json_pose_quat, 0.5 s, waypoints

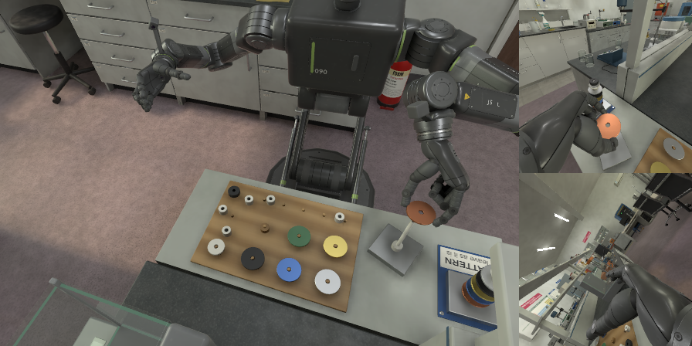R 377 -380 1045, 54 83 15, 83 -55 2, 96, tips 15 -12 123, 21 106 124, 4 106 125, -13 107 122, -28 104 102. L 529 224 962, 50 -26 -83, -48 -88 -2, 32, tips 15 -15 124, 15 -79 125, 6 -45 65, -10 -42 57, -22 -41 52. Base. Camera 925 40 1513, -58 -21 -78, -28 96 -5
{"right": {"position": [0.377, -0.380, 1.045], "rotation": [0.351, -0.570, -0.317, -0.671], "gripper": 0.096, "thumb": [0.015, -0.012, 0.123], "index": [0.021, 0.106, 0.124], "middle": [0.004, 0.106, 0.125], "ring": [-0.013, 0.107, 0.122], "little": [-0.028, 0.104, 0.102]}, "left": {"position": [0.529, 0.224, 0.962], "rotation": [0.066, 0.925, -0.240, 0.286], "gripper": 0.032, "thumb": [0.015, -0.015, 0.124], "index": [0.015, -0.079, 0.125], "middle": [0.006, -0.045, 0.065], "ring": [-0.010, -0.042, 0.057], "little": [-0.022, -0.041, 0.052]}, "base": [0.000, 0.000, 0.000]}

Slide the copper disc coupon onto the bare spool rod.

{"left": {"position": [0.538, 0.216, 0.962], "rotation": [0.065, 0.925, -0.240, 0.288], "gripper": 0.017, "thumb": [0.015, -0.022, 0.124], "index": [0.016, -0.071, 0.125], "ring": [-0.011, -0.042, 0.057]}}
